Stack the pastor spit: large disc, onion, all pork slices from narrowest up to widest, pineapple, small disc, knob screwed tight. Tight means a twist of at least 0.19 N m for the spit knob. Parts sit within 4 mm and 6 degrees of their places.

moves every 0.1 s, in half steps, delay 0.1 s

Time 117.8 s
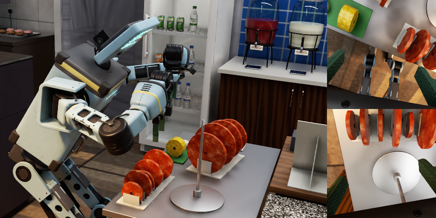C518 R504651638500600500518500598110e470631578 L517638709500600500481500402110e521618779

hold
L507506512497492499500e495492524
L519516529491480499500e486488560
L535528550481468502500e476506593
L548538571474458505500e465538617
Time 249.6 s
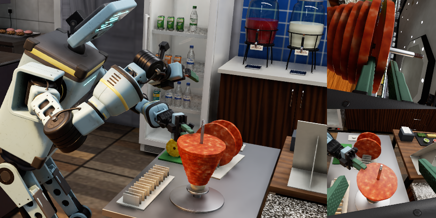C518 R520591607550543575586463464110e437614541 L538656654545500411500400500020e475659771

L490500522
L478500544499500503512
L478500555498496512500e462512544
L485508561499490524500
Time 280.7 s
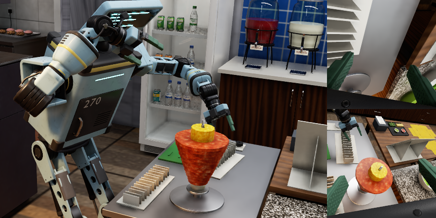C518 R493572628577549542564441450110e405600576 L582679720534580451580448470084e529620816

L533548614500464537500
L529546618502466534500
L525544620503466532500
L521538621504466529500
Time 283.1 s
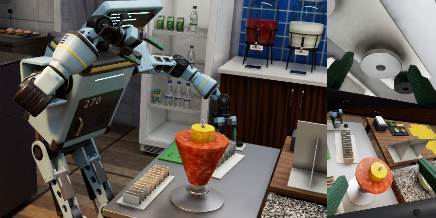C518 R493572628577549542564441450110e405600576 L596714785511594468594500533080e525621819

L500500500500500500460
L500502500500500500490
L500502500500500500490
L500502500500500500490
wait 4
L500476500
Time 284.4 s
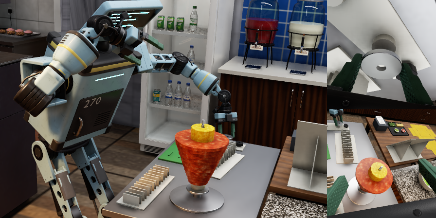C518 R493572628577549542564441450110e405600576 L596706783509594467595502531059e525617820

L495436402496514517500e525516472
L491434397498512516500
L488434394497510514500
L483438394497508512500
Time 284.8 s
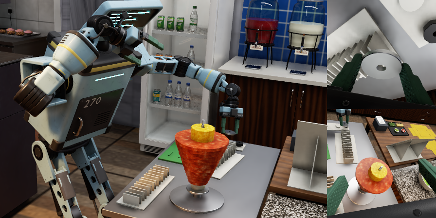C518 R494572628577549542564441450110e405600576 L595692763494594465597513520059e530621814

L481438395498506510500
L477438395499506507500
L475438395498506505500
L472438394497504503500
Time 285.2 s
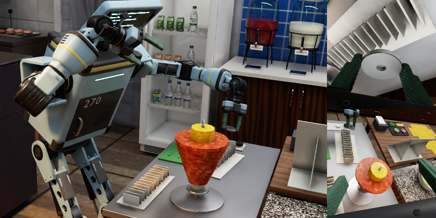C518 R494572628577549542564441450110e405600576 L590679740485592465597521514059e536624806

L471440395498504501500
L466442395e526498450
L465444398498502496500
L461442397499502494500
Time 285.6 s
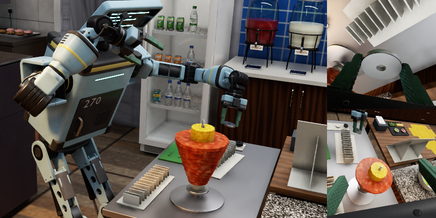C518 R494572628577549542564441450110e405600576 L584665717483592464597522511059e542625795

L459442398499502494500
L458444401499502492500
L455446400499500492500
L451448401500500489500
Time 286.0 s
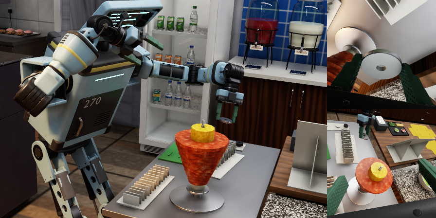C518 R494572628577549542564441450110e405600576 L574651692489593464598516510059e549624776

L450448402502500488500
L450448402501500487500
L450448402501502487500
L450448402500502489500
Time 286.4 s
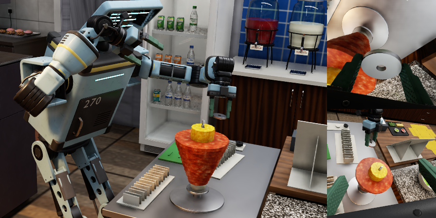C518 R493572628577549542564441450110e405600576 L564641673496594465599508510059e551621762

L451450406501502491500
L459458420499504494500
L470468439500504496500
L484482468
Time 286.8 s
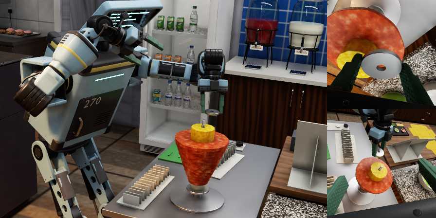C518 R493572627577549542564441450110e405600576 L554631653502594466600501508059e550614742

L496494491499500498500
hold
hold
L491498484
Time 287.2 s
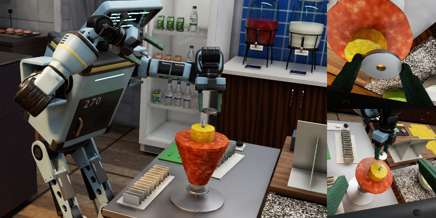C518 R494572628577549542564441450110e405600576 L552629649503594466600500508059e549612737

L479496466
L472494455
L474496455
L481504467
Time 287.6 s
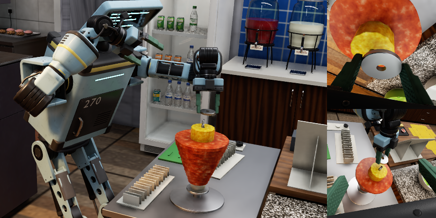C518 R493572627577549542564441450110e405600576 L548628643503594466600500507059e547611731

L488514481
L495522493
L497526499
L500528500
